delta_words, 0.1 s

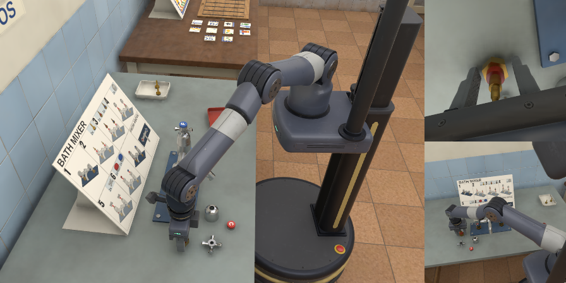R -62 892 602, 0 100 0, 10 0 100, 45. Base. Camera 1732, 1 66 75, 100 -2 0

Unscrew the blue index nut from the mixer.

R right 1 up 3 tipaway 0 B500500500
